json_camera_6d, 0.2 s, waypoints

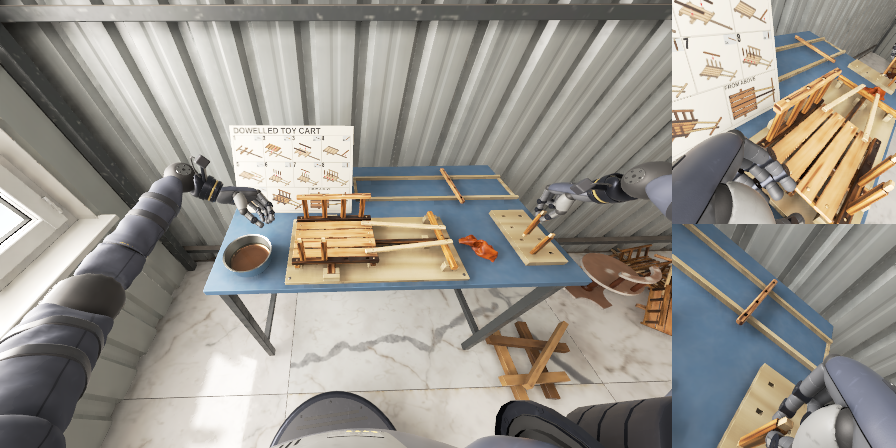R 594 -26 648, 0 69 73, -3 -73 69, 0, tips 15 35 124, 16 55 126, 7 44 67, -10 40 59, -21 40 53. L -198 -11 625, 59 81 6, -57 46 -68, 20, tips 15 -29 124, 21 -64 126, 4 -64 125, -12 -65 122, -28 -67 110. Base. Camera 585, 0 -69 -73
{"right": {"position": [0.594, -0.026, 0.648], "rotation": [-1.000, 0.020, -0.018, -0.027, -0.727, 0.686], "gripper": 0.000, "thumb": [0.015, 0.035, 0.124], "index": [0.016, 0.055, 0.126], "middle": [0.007, 0.044, 0.067], "ring": [-0.010, 0.040, 0.059], "little": [-0.021, 0.040, 0.053]}, "left": {"position": [-0.198, -0.011, 0.625], "rotation": [0.576, -0.364, -0.732, -0.570, 0.462, -0.679], "gripper": 0.020, "thumb": [0.015, -0.029, 0.124], "index": [0.021, -0.064, 0.126], "middle": [0.004, -0.064, 0.125], "ring": [-0.012, -0.065, 0.122], "little": [-0.028, -0.067, 0.110]}, "base": [0.000, 0.000, 0.000]}

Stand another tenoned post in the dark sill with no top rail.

{"right": {"position": [0.550, -0.033, 0.629], "rotation": [-1.000, 0.020, -0.019, -0.028, -0.727, 0.687], "gripper": 0.000, "thumb": [0.016, 0.046, 0.120], "index": [0.018, 0.044, 0.121], "middle": [0.007, 0.044, 0.064], "ring": [-0.010, 0.040, 0.058], "little": [-0.021, 0.041, 0.052]}, "left": {"position": [-0.198, -0.011, 0.625], "rotation": [0.576, -0.363, -0.732, -0.570, 0.463, -0.679], "gripper": 0.020, "thumb": [0.015, -0.029, 0.125], "index": [0.021, -0.064, 0.126], "middle": [0.004, -0.064, 0.126], "ring": [-0.012, -0.065, 0.122], "little": [-0.028, -0.067, 0.110]}, "base": [0.000, 0.000, 0.000]}
